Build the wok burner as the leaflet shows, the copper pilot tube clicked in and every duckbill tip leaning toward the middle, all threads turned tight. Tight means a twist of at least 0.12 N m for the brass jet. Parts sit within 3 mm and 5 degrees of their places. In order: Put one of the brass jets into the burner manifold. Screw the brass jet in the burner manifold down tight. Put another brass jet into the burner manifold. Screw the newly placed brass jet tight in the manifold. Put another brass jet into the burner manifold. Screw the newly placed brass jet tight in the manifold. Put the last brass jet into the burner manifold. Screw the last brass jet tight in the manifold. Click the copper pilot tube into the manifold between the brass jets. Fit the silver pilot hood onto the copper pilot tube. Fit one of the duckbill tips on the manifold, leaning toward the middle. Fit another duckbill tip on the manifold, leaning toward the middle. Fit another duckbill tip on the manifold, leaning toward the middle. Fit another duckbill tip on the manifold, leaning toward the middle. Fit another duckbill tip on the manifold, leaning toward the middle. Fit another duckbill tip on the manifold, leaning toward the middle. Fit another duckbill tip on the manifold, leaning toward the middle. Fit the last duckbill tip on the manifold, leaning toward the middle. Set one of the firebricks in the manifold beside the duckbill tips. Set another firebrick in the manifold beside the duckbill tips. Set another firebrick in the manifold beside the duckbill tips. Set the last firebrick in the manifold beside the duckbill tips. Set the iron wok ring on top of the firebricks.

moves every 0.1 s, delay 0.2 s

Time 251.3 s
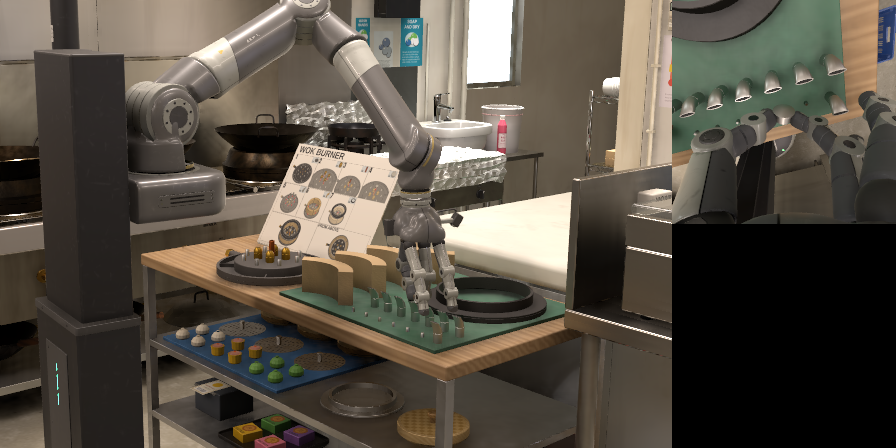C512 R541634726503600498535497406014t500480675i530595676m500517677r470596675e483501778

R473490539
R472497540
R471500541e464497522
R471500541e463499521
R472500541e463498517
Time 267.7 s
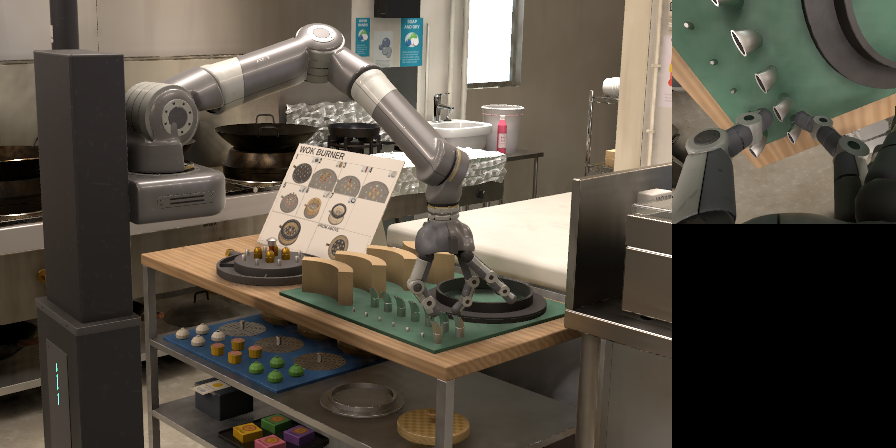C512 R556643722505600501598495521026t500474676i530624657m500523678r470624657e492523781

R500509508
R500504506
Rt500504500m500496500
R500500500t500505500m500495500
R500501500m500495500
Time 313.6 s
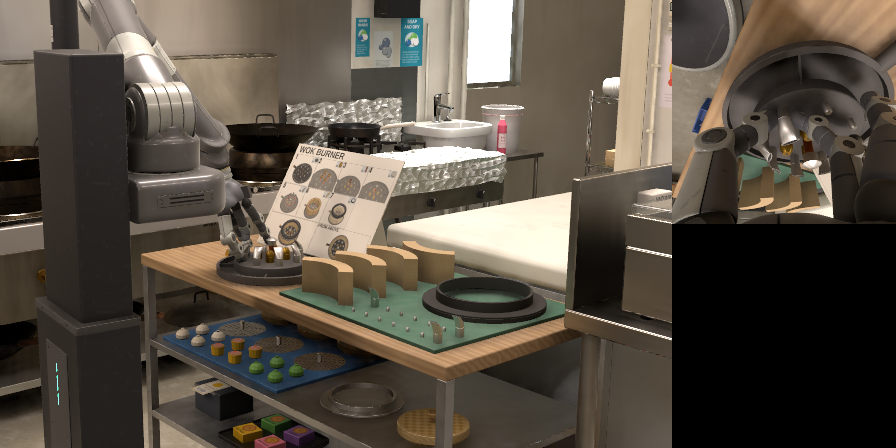C512 R446643836528596497528495596013t500481676i530596675m500518678r470597675e379500798

Ri500499500
Ri500499501r500499501
Rt500506498i500499501m500491497r500499501
hold
Rt500504499i500499500m500494498
R500499500t500501499i500500499m500498499r500501500
Rt500499500m500501500
Rt500498500i500501500m500502500
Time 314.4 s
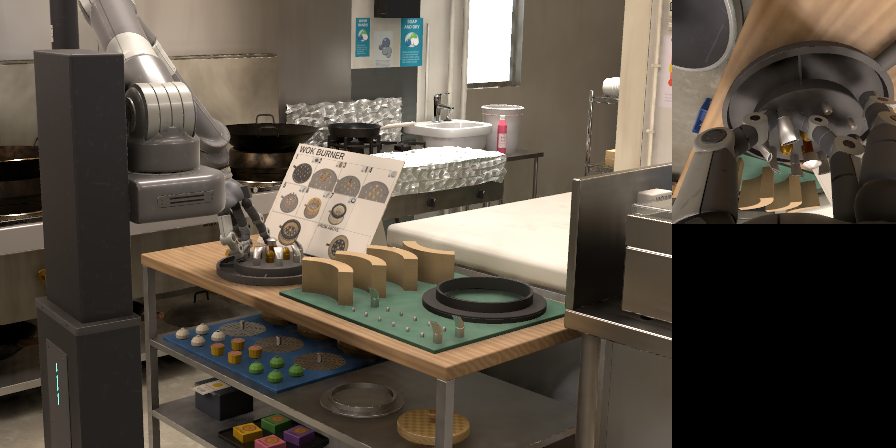C512 R446643836528596497528495596013t500481676i530595676m500517678r470595676e379500798

Rt500496500i500501500m500503500
Rt500495500m500504500
Ri500505498m500503500r500505497
Rt500497500i500515491m500502500r500514492
Ri500519489m500501500r500517490
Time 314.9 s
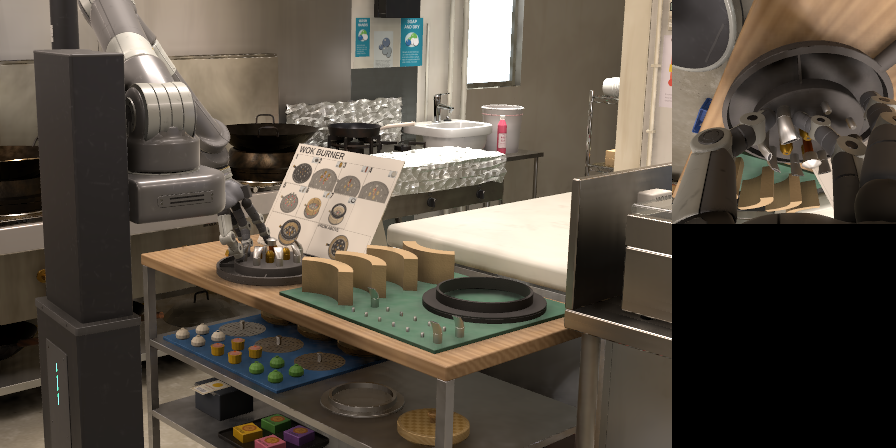C512 R446643836528596497528495596020t500477676i530596676m500521678r470596676e379499798

Ri500518488r500516490
Ri500514490r500514489
R499499500i500509493r500511491
R496496502i500506495
R494491503
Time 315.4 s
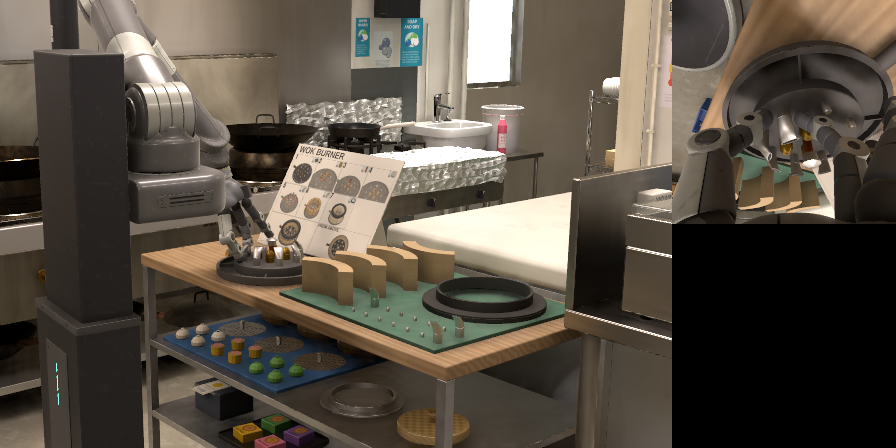C512 R446643836528596497528495596025t500475676i530618662m500523678r470617664e379499798

R497480501500501500500
R504468496500505500500r500501499
R517460485500515502500
R530461473501525503500
R541474464502534504500e519488500
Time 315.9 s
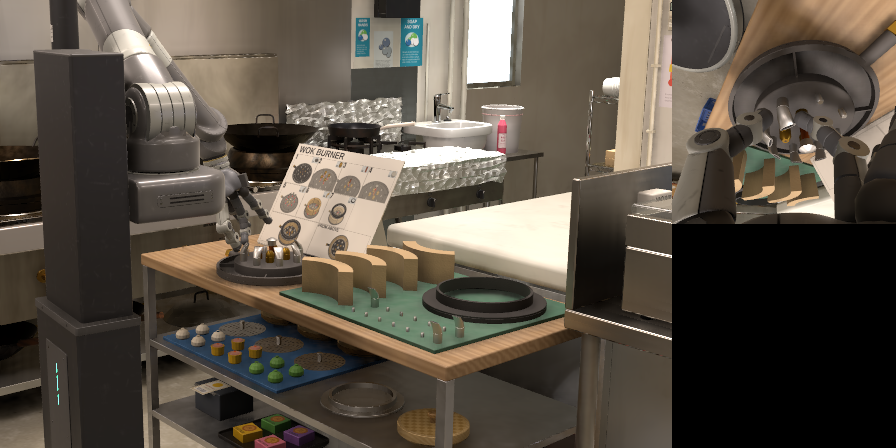C512 R445634836528596496531495595025t500475676i530624657m500523678r470624658e377495793

R547488459502540504500
R550496457503542503500
R550499456503542502500t500499500m500501500
R550499455504541502500e539506518
R549499455505541501500m500501500e542508517
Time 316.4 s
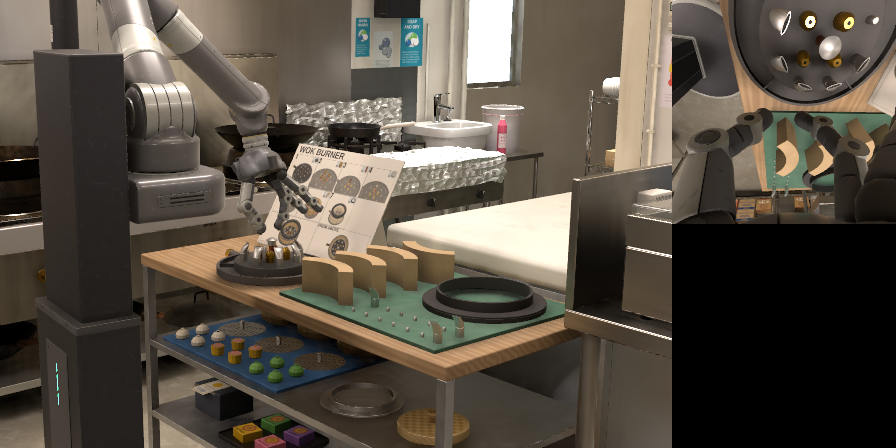C512 R466622817516598487582494557025t500474676i530624657m500523678r470625657e389488794

R549499456505541500500m500501500e545509515
R549500456504541500500e547511514
R549500456504541499500e549513512
R549500455505541498500e549514510
R548502456504540497500
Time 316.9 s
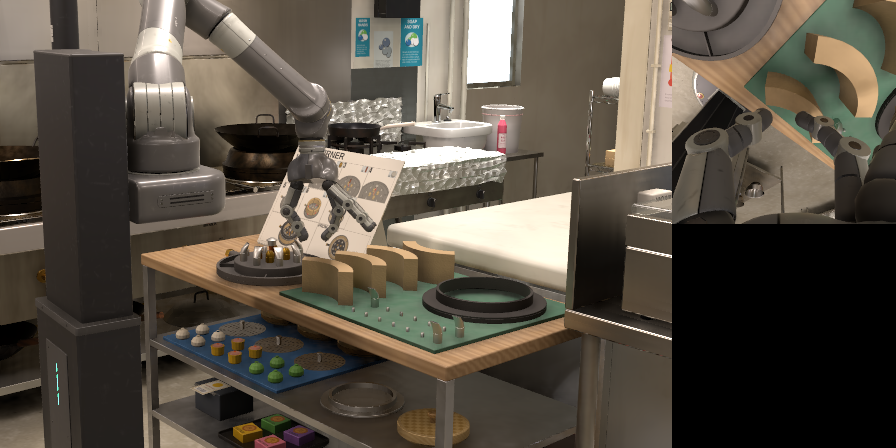C512 R493622793503599488598495481028t500474676i530624657m500524678r470625657e413493803

R546508457503539496500
R541521462503535496500
R533532469502528496500
R518534482501516497500
R506527494500506498500e513523506
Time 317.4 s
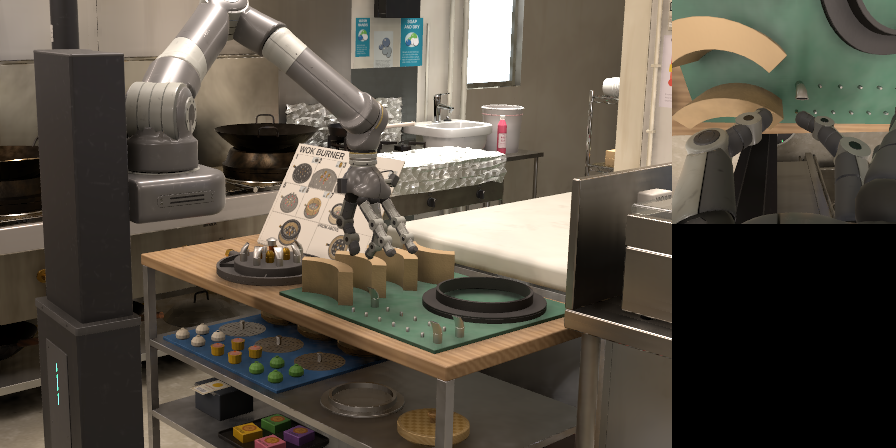C512 R518626770501600495558495418028t500474676i530624657m500525678r470625657e442504807

R500515500e502513505
Re498504502
hold
hold
hold
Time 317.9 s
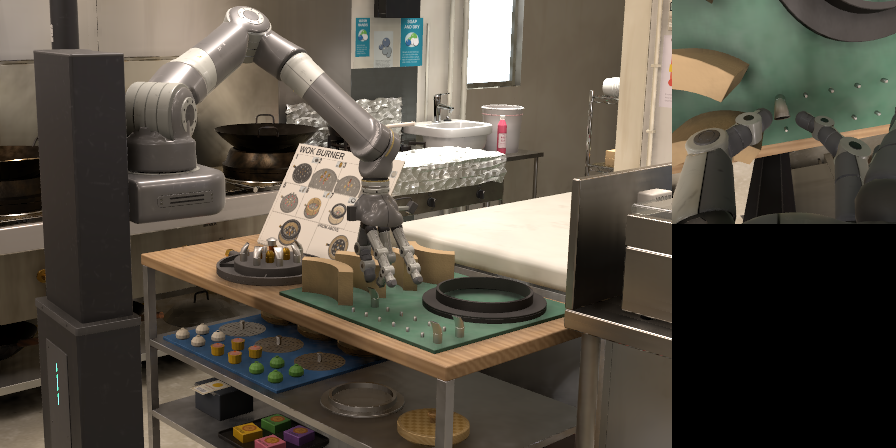C512 R523638765502600495544495410028t500474676i530624657m500525678r470625657e451514809

R500501501
R500508501
R501516502
R501520501
R501519501
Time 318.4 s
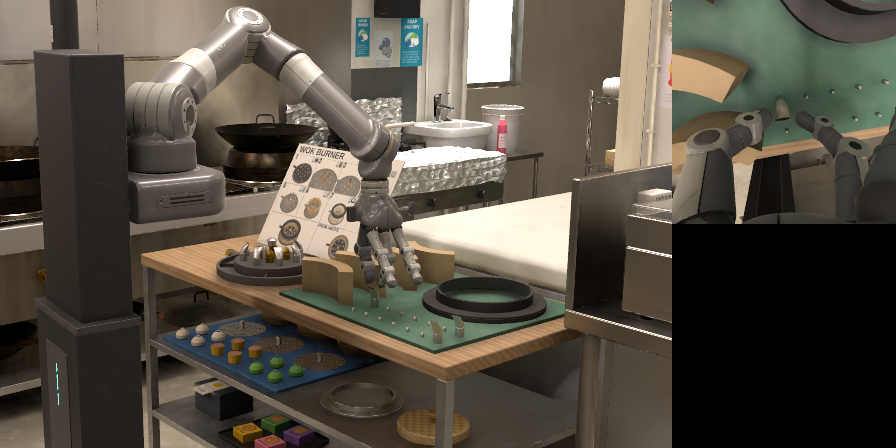C512 R523639765502600495544494411028t500474676i530624657m500525678r470625657e451515809

R499516500
R498512500t500504500m500496500
R498507500t500505500m500495500
R500502500t500505500m500495500
Rt500505500m500495500
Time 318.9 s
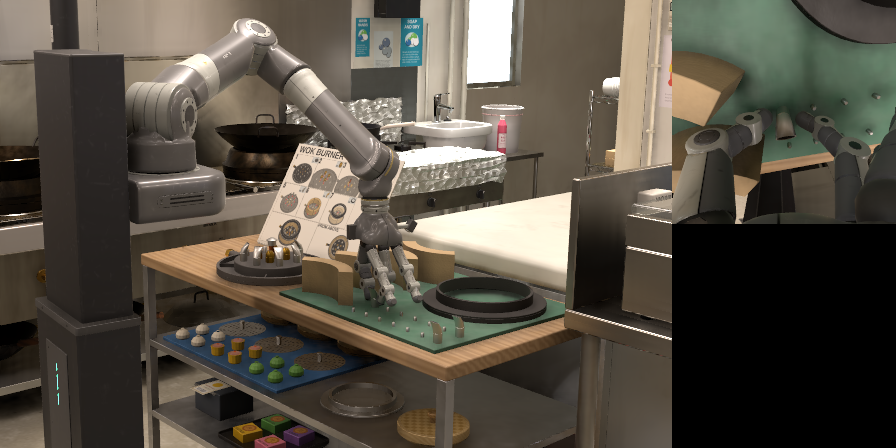C512 R523649765502600495544494411027t500474676i530624657m500524678r470625657e454521810

R500500500t500505500m500495500
Rt500505500m500495500
Rt500502499m500497499
R500499500t500505498i500496503m500490496r500496504
R500495500t500509496i500493506m500484493r500493506
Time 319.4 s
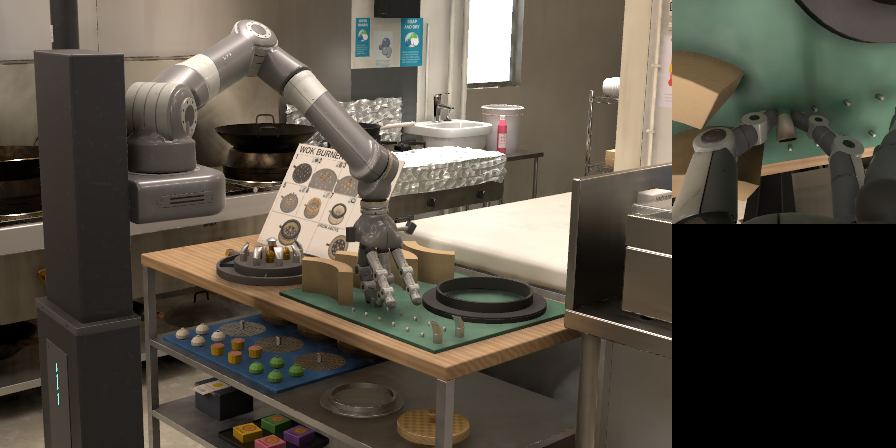C512 R523649765502600495545494411014t500481676i530624657m500518679r470625657e454522810

R500488500t500511495i500492506m500482492r500493506
R500478500t500512496i500492506r500492506e493486498
R498469502500498500500t500511496i500492506r500492506e488480497
R493458508500494500500i500492505r500492506e478470495
R486451516500490500500i500492505r500492505e467463494
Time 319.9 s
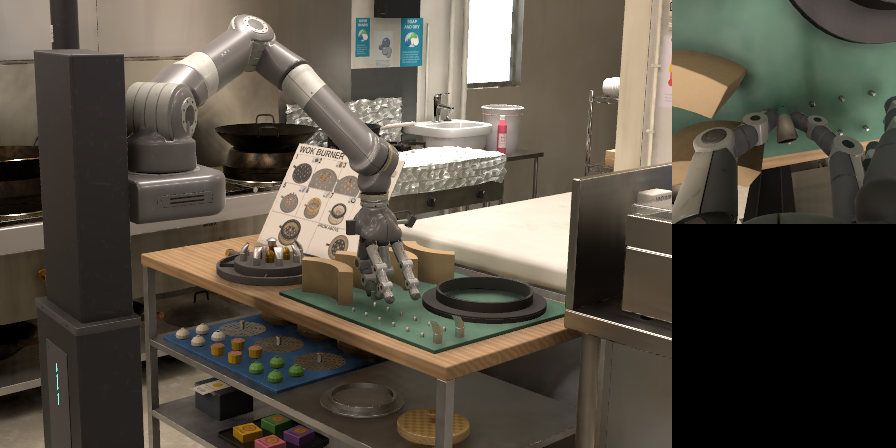C512 R523644766502600495545494411011t500482675i530616664m500516678r470617663e452518810

R475459527500483501500i500492505r500492505e457463494
R466473537500475501500i500492505r500493504e452469493
R461488543500471501500i500492505r500493504
R458498545499470501500i500492504r500494503
R458503546499470501500
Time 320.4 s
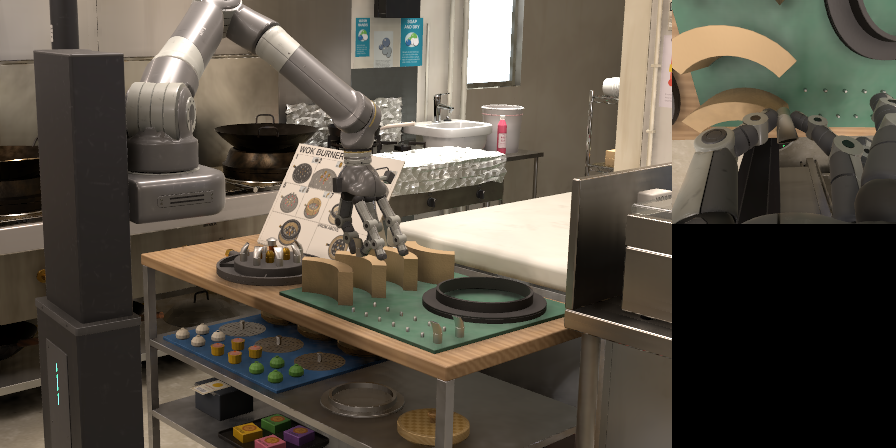C512 R513623777504600496567495426011t500482675i530604672m500516678r470605671e432500807

R458503546500470500500r500496502e462489493
R459503546501470500500i500498501r500496502e465491492
R458504546501470501500
R459504545500470501500
R459503545500470500500
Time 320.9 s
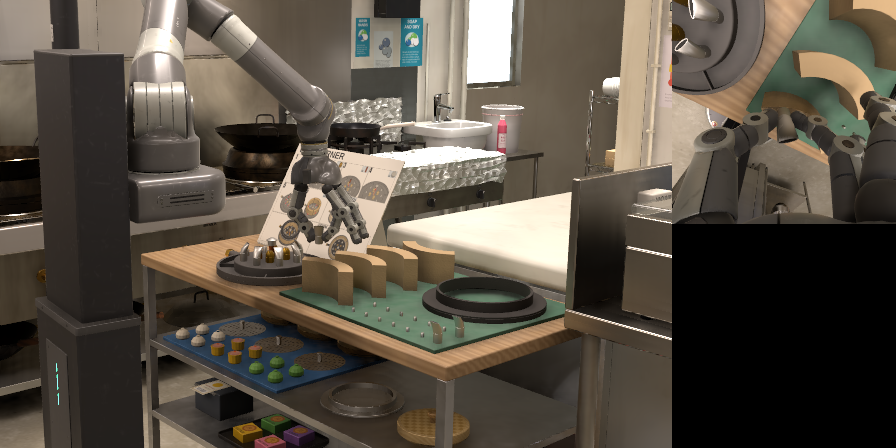C512 R490623802506600499596494474011t500482675i530596676m500516678r470598675e410492803

R458503545500471500500e477497493
R458503546500471501500e480500495
R459504546500470501500e484502496
R460506545501470501500e487503498
R462512542501472500500
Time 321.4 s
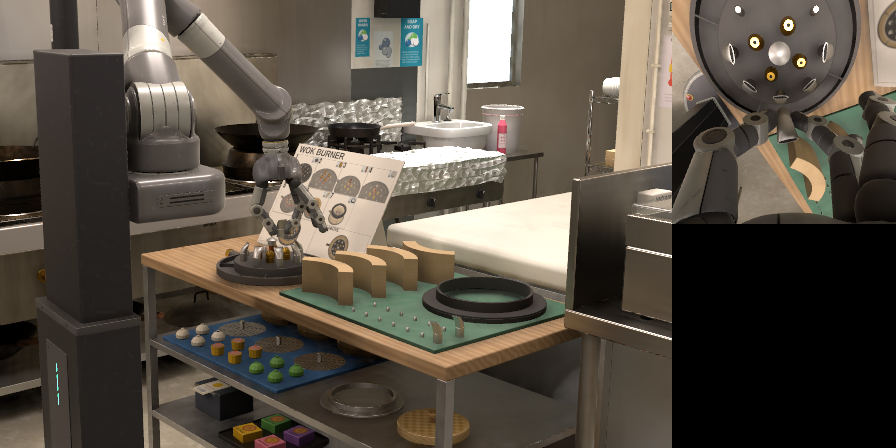C512 R467625827505600501595495531011t500482675i530595676m500516678r470596676e396490798

R466519537501476500500
R478523525501484501500
R490522512501492501500
R498514502
hold
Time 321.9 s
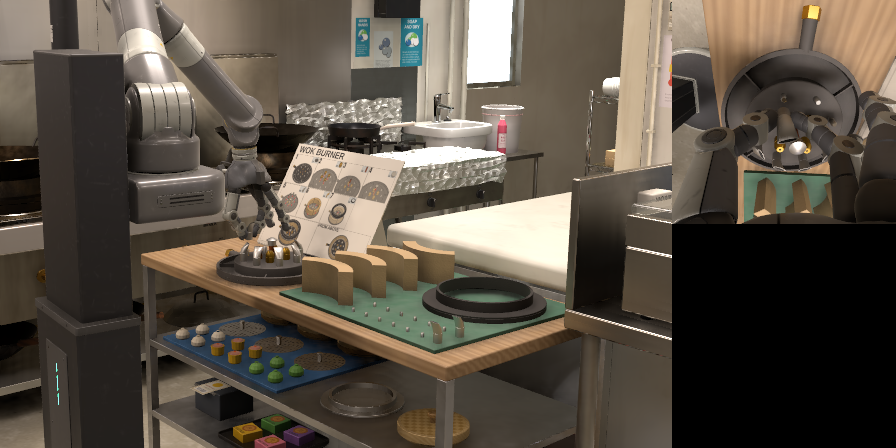C512 R448634848504600503570495571011t500482675i530595676m500516678r470596676e392495801

hold
hold
hold
R500500500
R500501500
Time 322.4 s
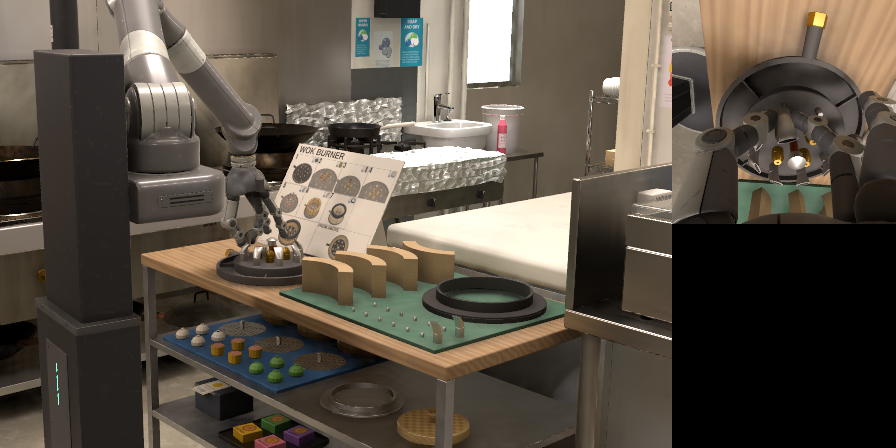C512 R448637849503600504569495573011t500482675i530595676m500516678r470596676e393497802

R500503500
R501504501
R501505500
R500505500
R500505500
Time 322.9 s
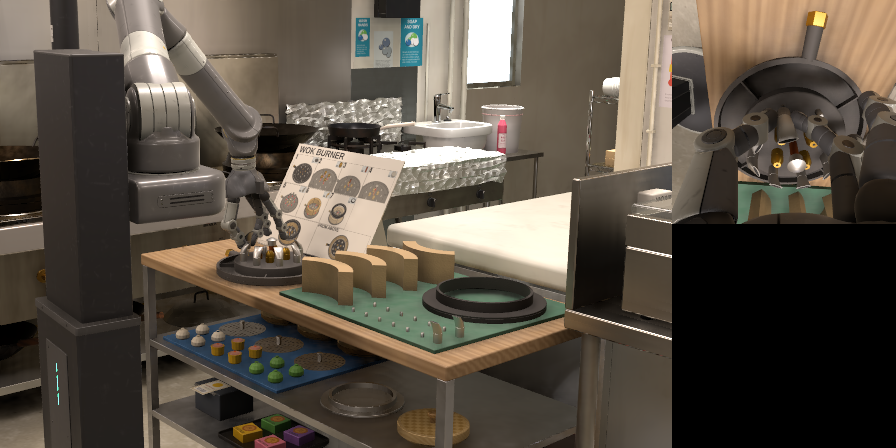C512 R448639849503600504569495573011t500482675i530595676m500516678r470596676e393498803

R500505500
R500505500
R500504500e496506503
R500504500e496506503
R500504500e499504502
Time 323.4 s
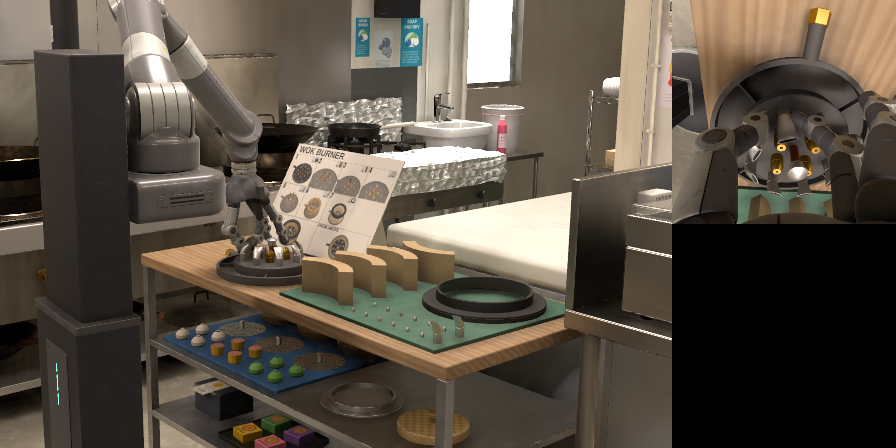C512 R448642849503600504569495572011t500482675i530595676m500516678r470596676e394500804

Re499501500
hold
R500500500
hold
R500500500499500500500t500506498m500491497
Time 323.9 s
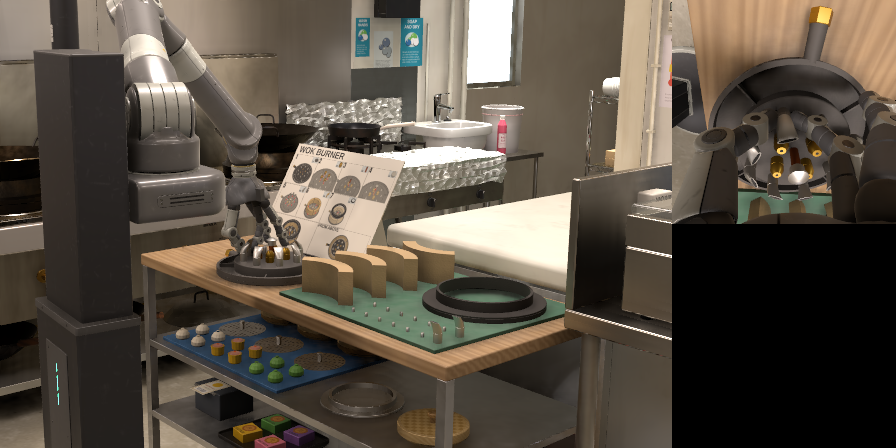C512 R448643849503600504569495572011t500482675i530595676m500516678r470596676e392502805

R500499500t500501500m500499500
Rt500498500m500501500
Rt500497500m500502500
Rt500496499m500503499
Rt500495500i500508496m500505500r500508496
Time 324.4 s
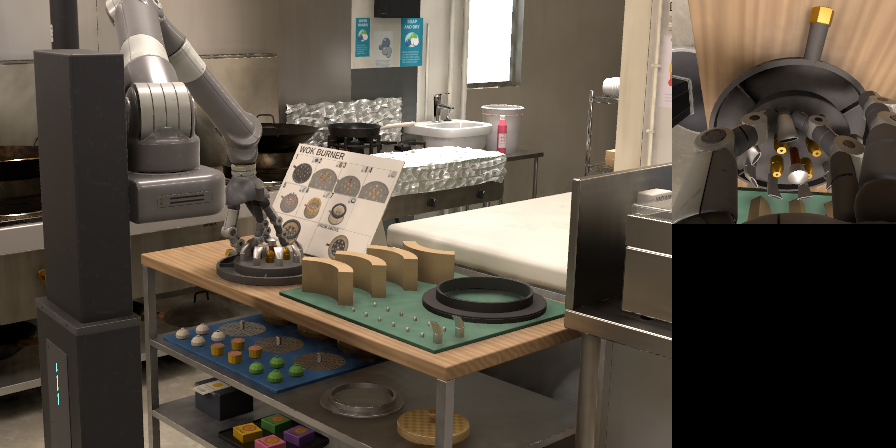C512 R448643849503600503569496573015t500480676i530595676m500518678r470596676e392502805

Ri500517491r500517490
Ri500522486r500520487
Ri500519487r500516489
Ri500512490r500513490
Rt500499500i500507494
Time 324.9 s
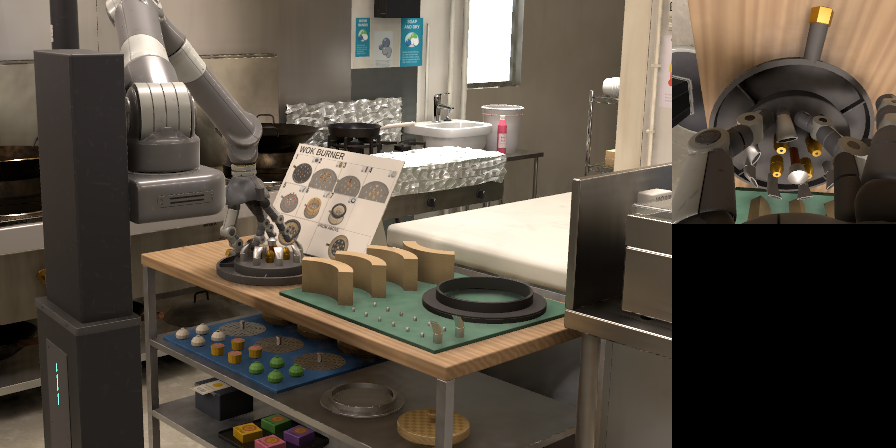C512 R448643849503600503569496573024t500475676i530613666m500523678r470613666e392502805

R499498500i500503497r500505496
R498495502i500503497r500503498
R499487502
R501475500500499500500
R508465491500497500500i500503497
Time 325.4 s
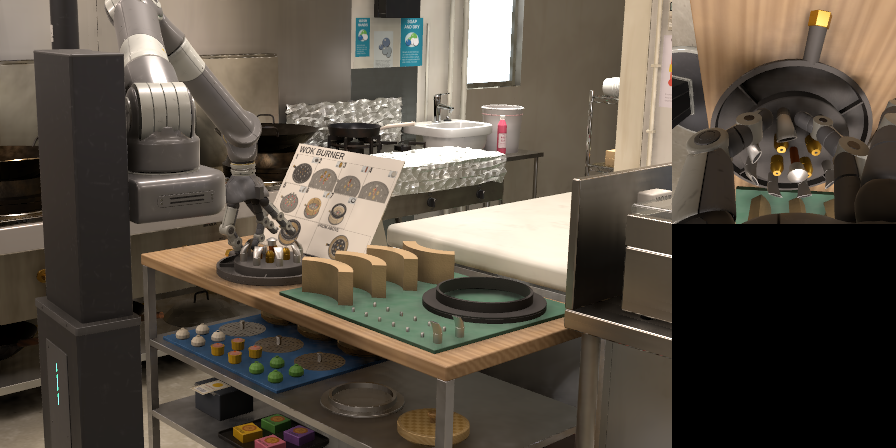C512 R447641850503600503569496572025t500474676i530619662m500523678r470625657e392501805

R518460479500495500500i500503497r500501499
R529466467500493500500i500503497
R538481458500491500500
R542494453499490500500i500505496r500502498e535480489
R542500452499490500500e537485492
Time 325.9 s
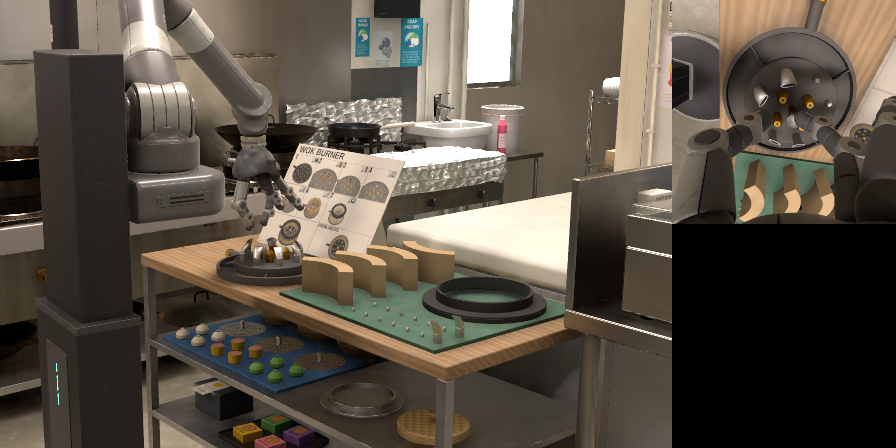C512 R457623839503600505562494578026t500474676i530616664m500523678r470623658e396486795

R541501452499489500500e540487492
R542502452500489500500i500505496e542489491
R543503452500490500500i500504496
R542502452499490500500
R542502452499490500500
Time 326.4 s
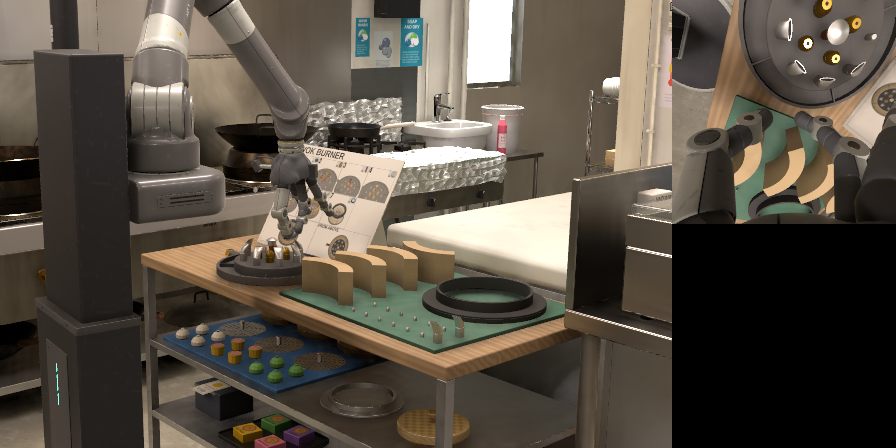C512 R480624813502600505544494589026t500474676i530622660m500523678r470623659e419477789

R541502452500489500500
R542502452500489499500i500501499e541499485
R542502452500490499500e538502486
R541502453500490500500
R542502452499490500500
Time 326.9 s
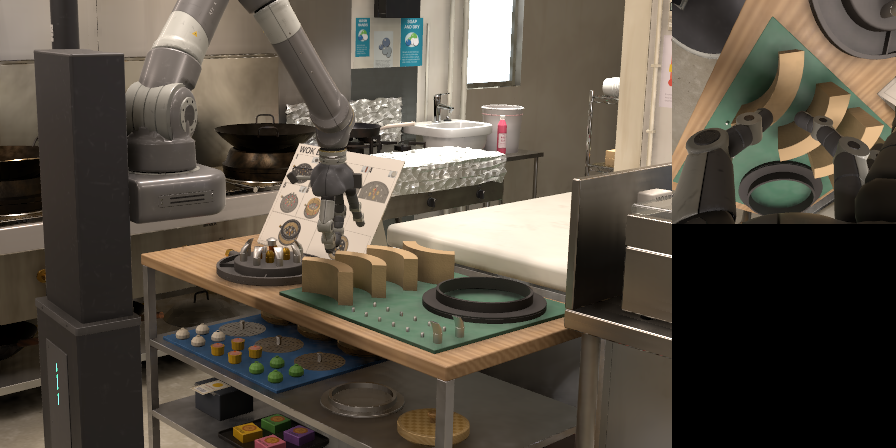C512 R503625787501600505525494597026t500474676i530624657m500523678r470623659e443474781

R543502452499490500500
R542502453500489500500e537509479
R541502453500489499500e535510479
R541502452500490499500e534511478
R542502452500490500500e534513476
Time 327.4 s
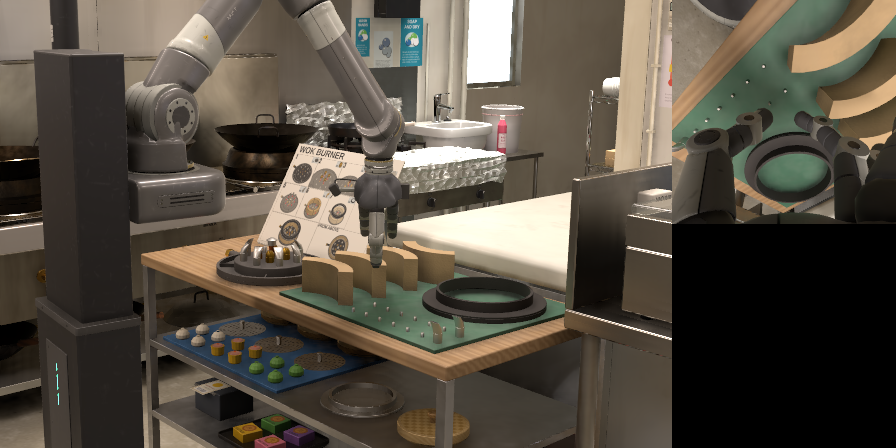C512 R526626761500600505504495600026t500474676i530625657m500523678r470623659e465478770

R542502452500490500500e533515474
R542502452500490499500e531517474
R541503453500490499500e530519473
R540507454500490499500e531522472
R539514456500490499500e531527472
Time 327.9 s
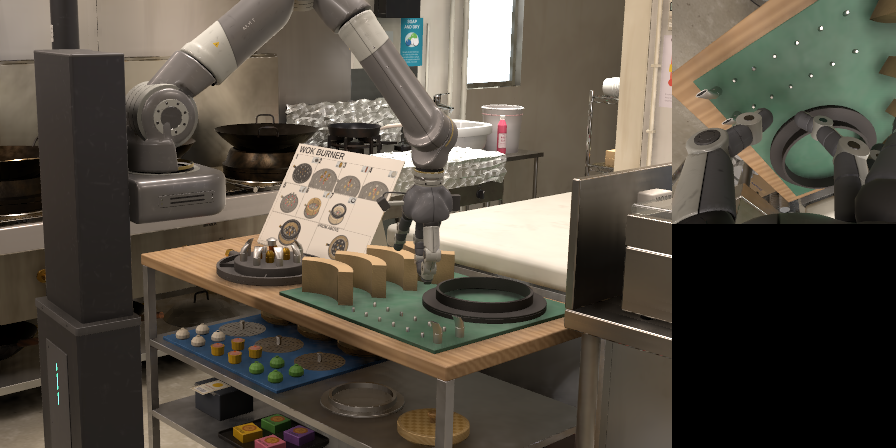C512 R549627734499600505484495599026t500474676i530625657m500523678r470623659e484486757

R530521466500493499500
R516524481500496499500
R506519493
hold
R500501501
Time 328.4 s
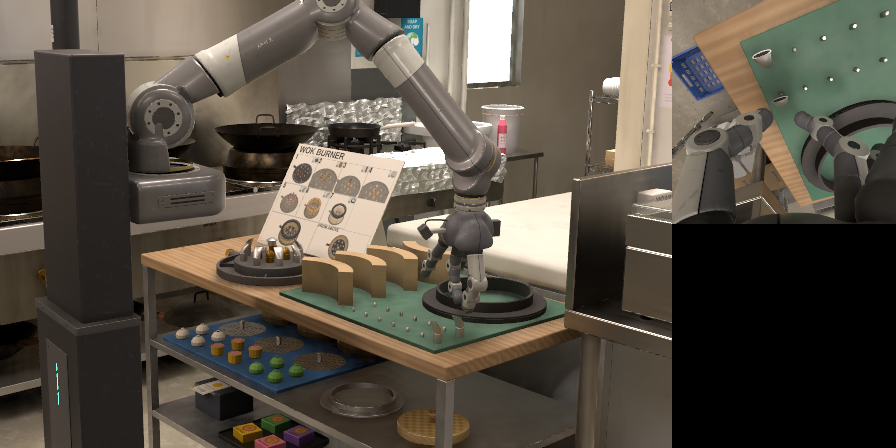C512 R564637717498600506471494595026t500474676i530625657m500523678r470623659e499500743

hold
hold
hold
hold
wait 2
R500509500
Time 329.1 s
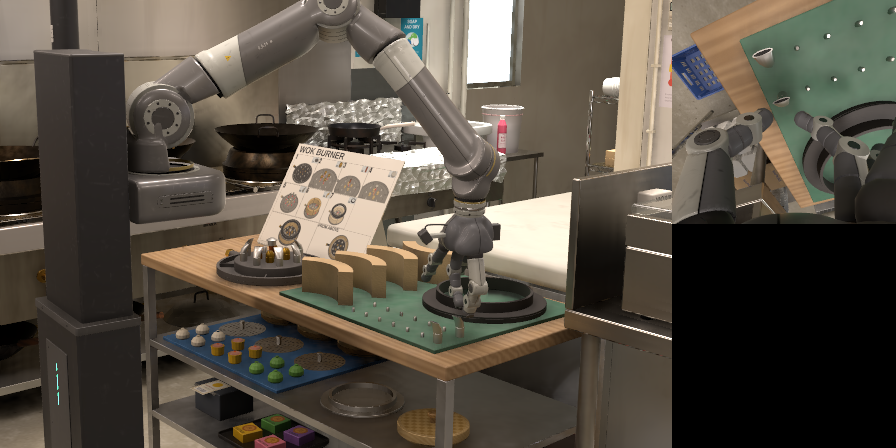C512 R565638717499600505471495596026t500474676i530625657m500523678r470623659e500501743

R500518500
R499521500
R499519499500499500500
R497515499
R496510500
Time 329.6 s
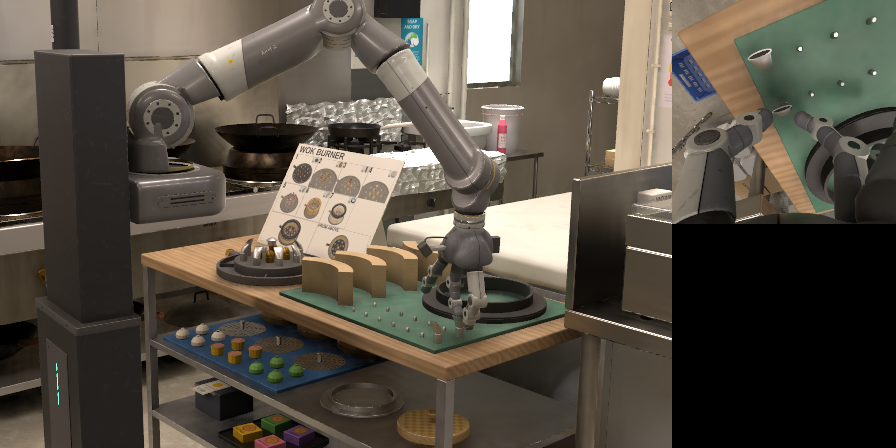C512 R564645717498600505471494596026t500474676i530625657m500523678r470623659e502505742

R496505500
Rt500504500m500496500r500502498
R500500500t500505500m500495500
R500501500t500505500m500495500
Rt500505500m500495500
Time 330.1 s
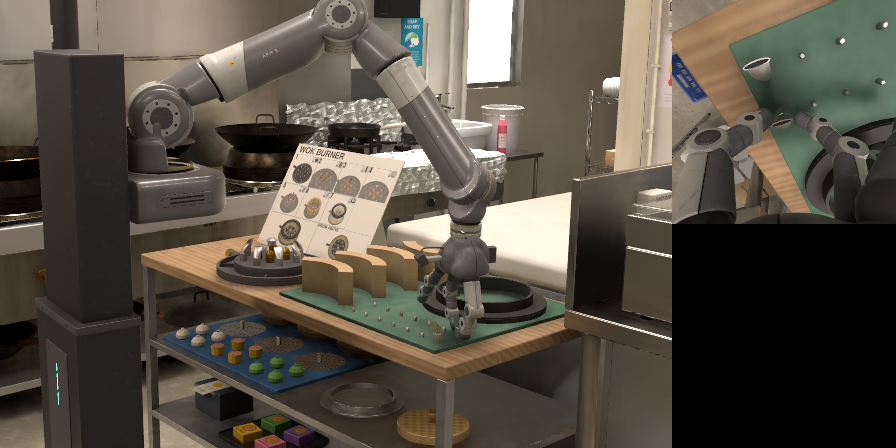C512 R563649717499600505470495595022t500476676i530625657m500521678r470622659e504507741

Rt500505500m500495500
Rt500500501m500498500
Rt500503498i500498502m500493497r500502498
Rt500508496i500494505m500487494r500498501
R500495500t500512495i500493506m500483492r500494505
R500488500t500511496i500492506m500484493r500493506e496493505
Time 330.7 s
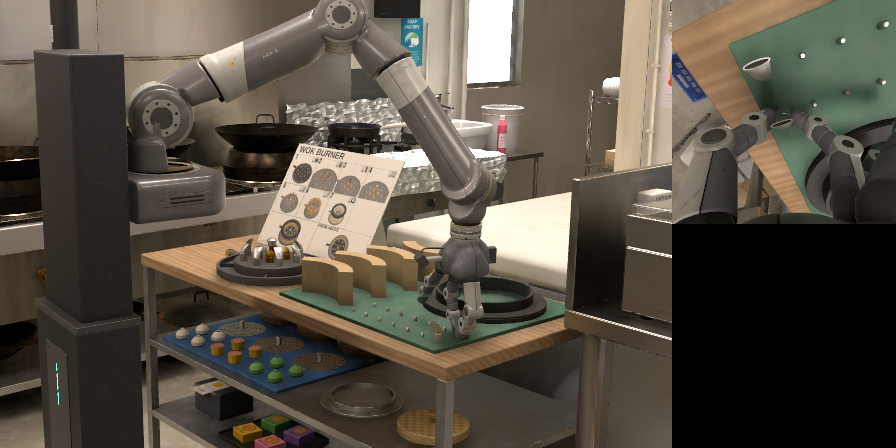C512 R563649717498600505470495595014t500480676i530624657m500517678r470622660e504507741

R499477501i500492506r500494504
R497468505500499500500i500492506r500495503
R489460516500496500500i500492505r500495503
R479458528500493501500i500492505r500493505
R470468541500491501500i500492505r500492505e468467523
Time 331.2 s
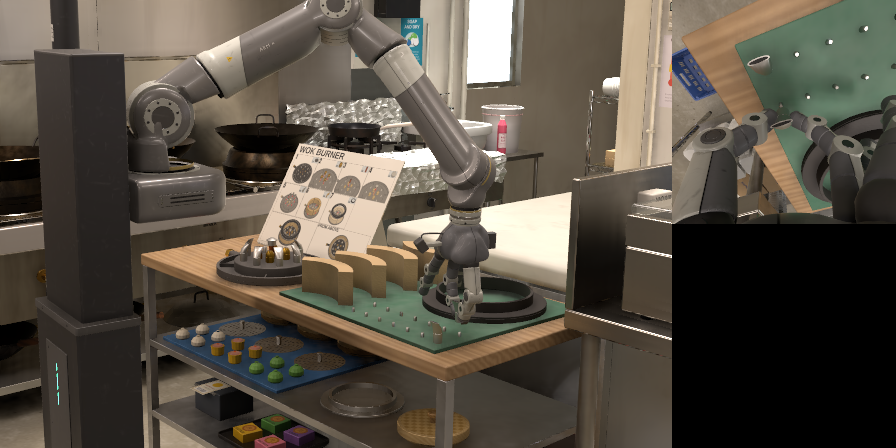C512 R563640717499600505470494595011t500481675i530613666m500516677r470610668e500501743

R464483548499489501500i500492505r500495503
R462493552499487501500i500492504r500501499
R462496553500487501500i500493503r500500499
R462498552500487501500i500494503r500498501e473485521
R462498552500487501500r500496502e473487521
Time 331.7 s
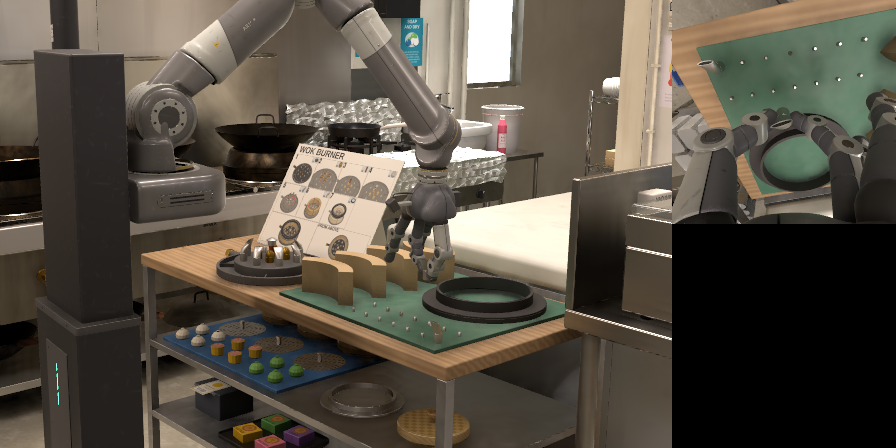C512 R546626739498600504453495588011t500481675i530601674m500516677r470603673e484484753

R461498553500488501500r500495502e473488519
R461497552500488500500e473489518
R462497551501487500500r500497501e473491518
R462498552501487501500r500497501
R462498552500488501500
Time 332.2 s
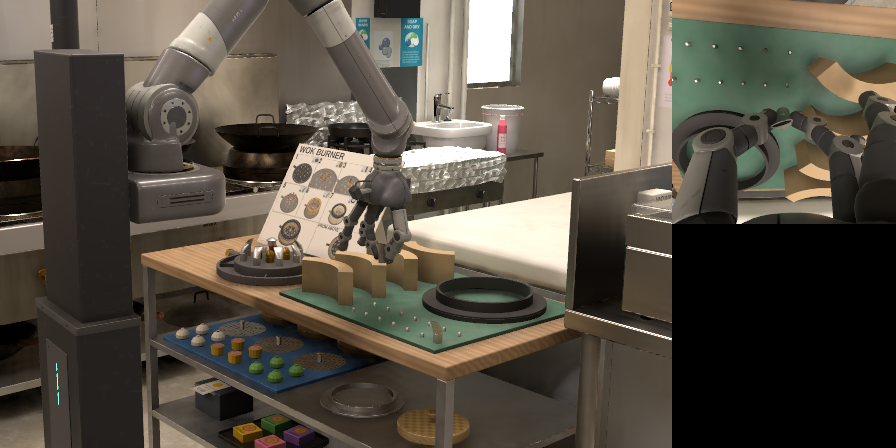C512 R525625768497600503433496574011t500481675i530595676m500516677r470598675e468476764

R462497552500488501500
R462497551500487501500
R462498551500487500500e475500518
R462498552501488500500e474501519
R461498552501488501500
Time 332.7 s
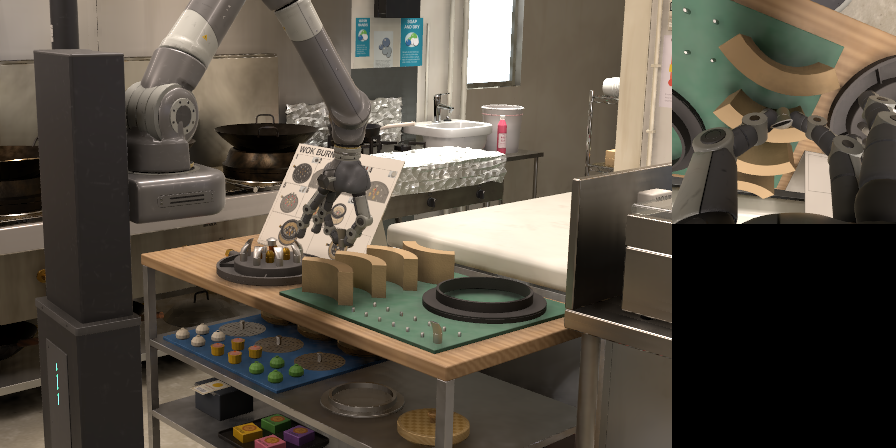C512 R504623796495600503417495556011t500481675i530595677m500516677r470595676e454474773

R462497551500487501500
R463498550500487500500
R462498552501488500500e477507517
R462498552501488500500
R462500551500487500500
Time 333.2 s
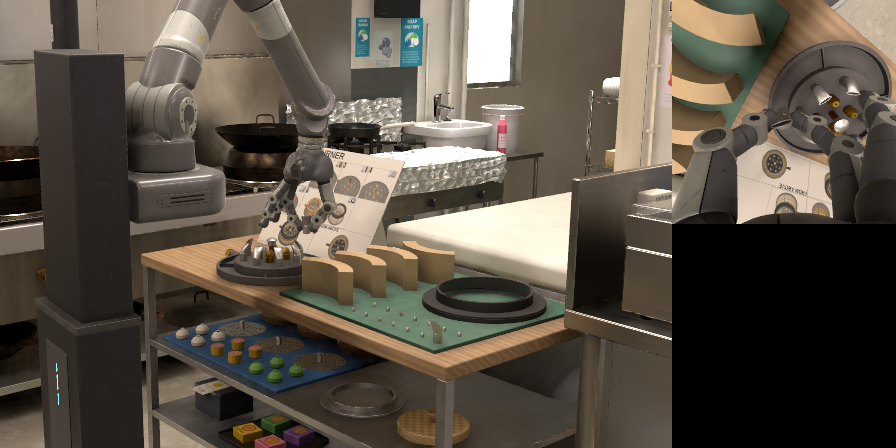C512 R483622825495600501406495534011t500481675i530595677m500516677r470595676e442475783

R463504550501487500500
R467518545501489500500e487522526
R472530537501491500500e490529529
R484533522501495500500
R495528508
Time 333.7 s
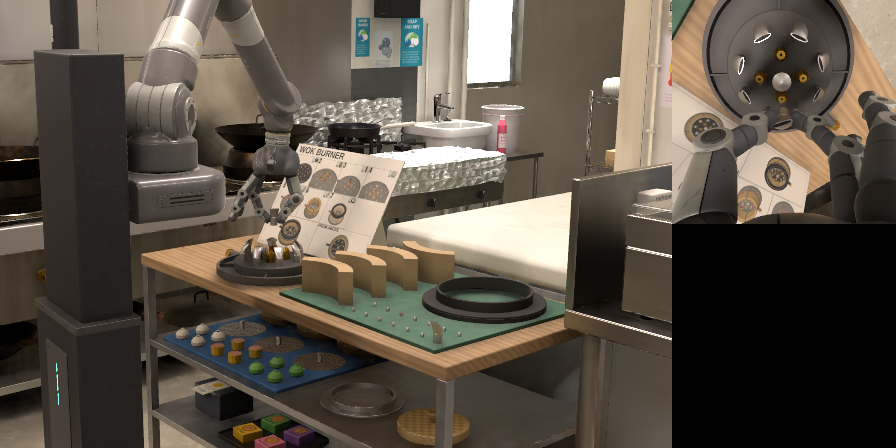C512 R462625852495600500401495512011t500481675i530595677m500516677r470595676e431484795

R500516500
hold
hold
hold
hold
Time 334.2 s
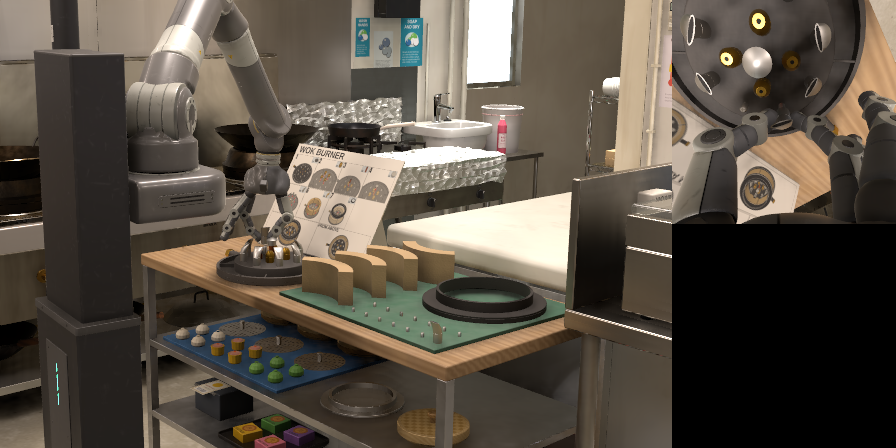C512 R458637858495600501400495507011t500481675i530595677m500516677r470595676e431492802

hold
hold
R501500499
hold
R501500500499499500500
R500500500
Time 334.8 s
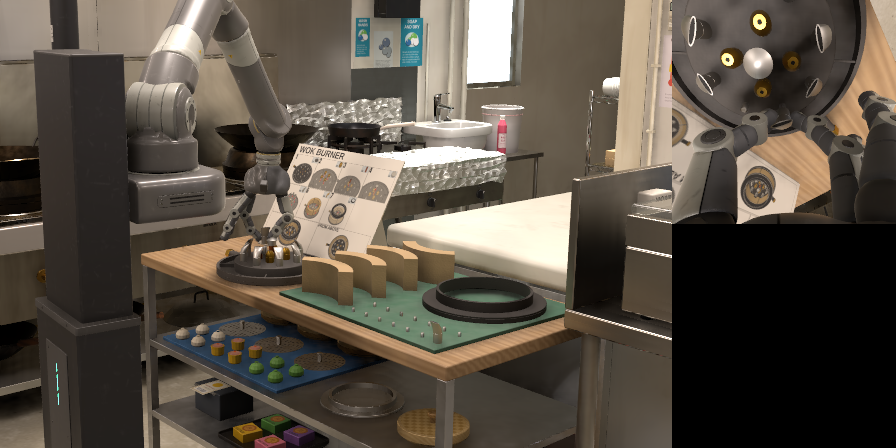C512 R458637858495600501400495507011t500481675i530595677m500516677r470595676e431492802

R500500500500500500500
R500500500
R500502500
R500505500
R500505500
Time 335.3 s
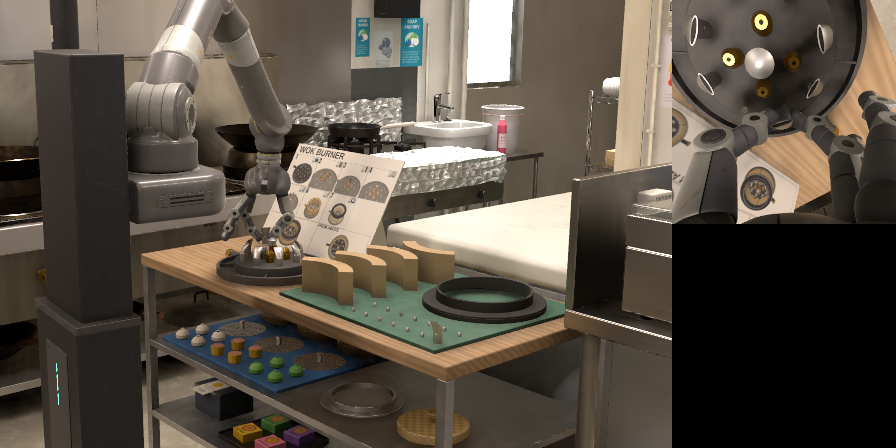C512 R458637858495600500400495507011t500481675i530595677m500516677r470595676e431492802

R500505500
R500505500
R500505500
R500505500
R500505500
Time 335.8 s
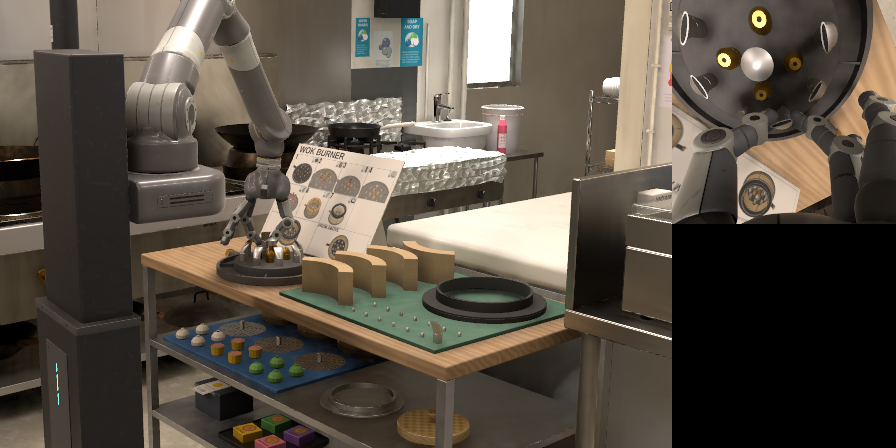C512 R458640858495600500400495507011t500481675i530595677m500516677r470595676e432494803

R500505500
R500504500
hold
hold
hold
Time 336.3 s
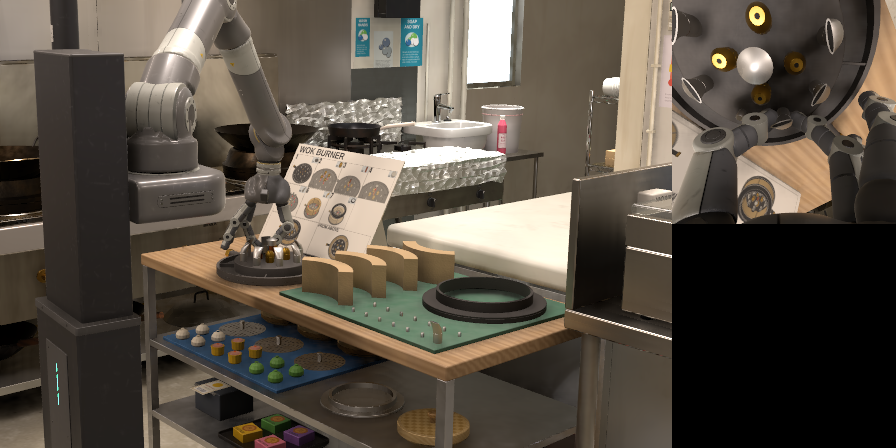C512 R458643858495600500400495507011t500481675i530595677m500516677r470595676e433496804

Rt500505498m500492497
R500499500t500501500m500499500
Rt500498500m500501500
R500499499t500497500m500502500
Rt500496500m500503500
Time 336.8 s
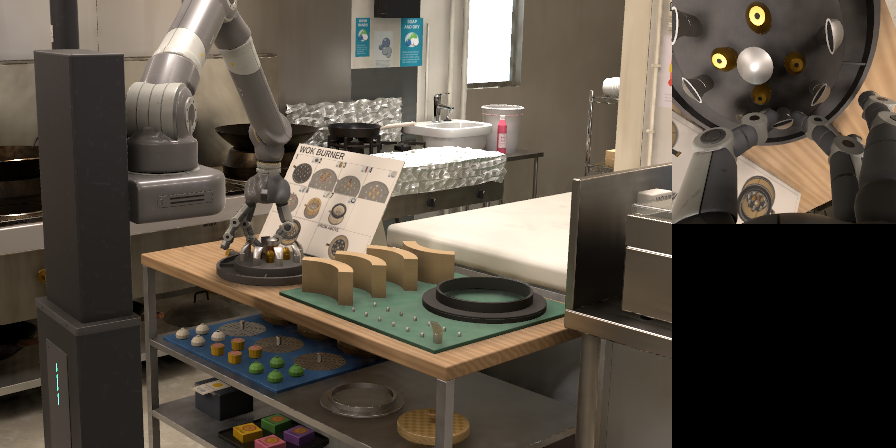C512 R458643858495600500400495507013t500481676i530595677m500517678r470595676e433496804

R500499500t500495500i500509496m500505500r500508496
Ri500517491r500519490
Ri500521487m500503500r500520488
Ri500518487r500518488
Ri500512491m500501500r500512491
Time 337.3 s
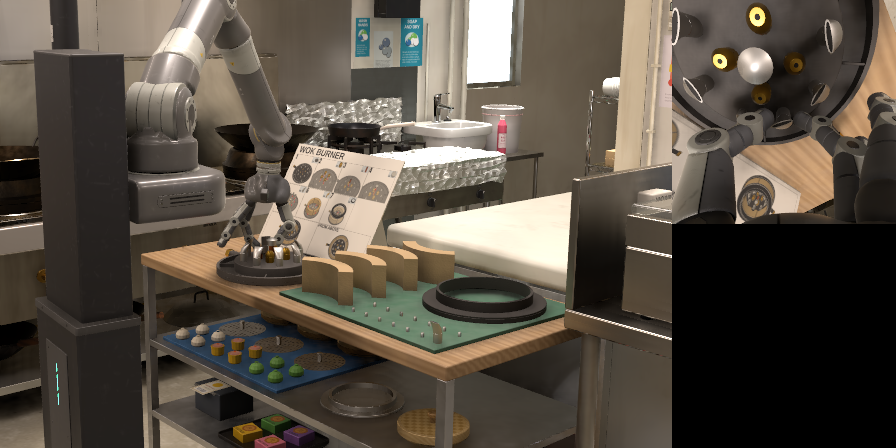C512 R458642858495600500400495507024t500475676i530607671m500522678r470608670e433496804

Ri500508493r500508494
R501497502i500505496r500504497
R502492504
R502481503499501500500i500504496
R503470497499502501500i500502498
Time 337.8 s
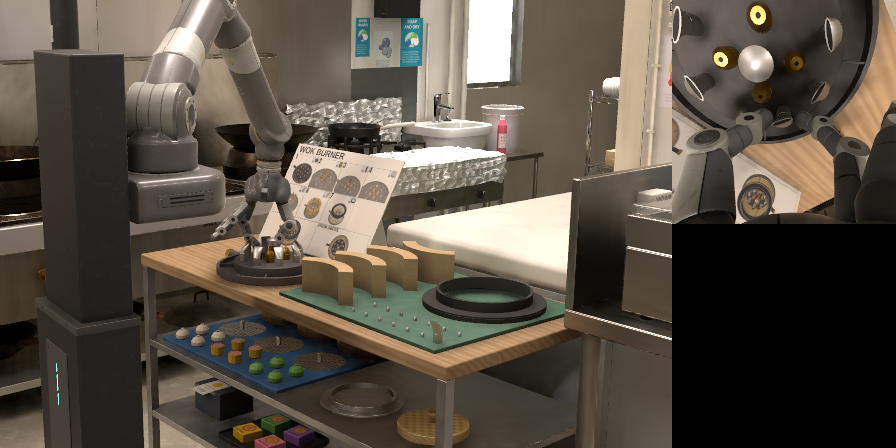C512 R458642859495600500400495507026t500474676i530622660m500523678r470623658e433496804

R510463483500506500500r500501499e496472479
R519462468500511500500i500503497e498467473
R525473456500515500500e505471472
R531488449500518500500e510478475
R533498445499520501500e513485479
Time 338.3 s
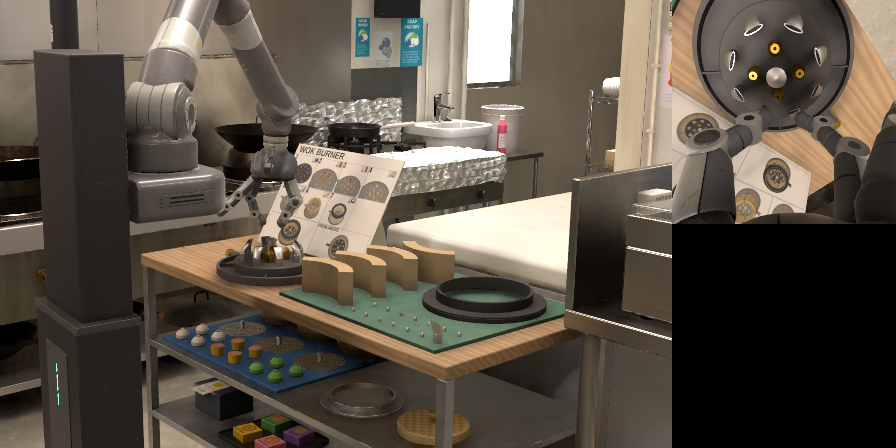C512 R464624850495600501402495519026t500474676i530622659m500523678r470625657e431484795

R532501445499520501500e516488482
R533502445499519500500e517490483
R533502446499519500500e517492484
R532502446499519500500e518493483
R532502446500519500500e519494483
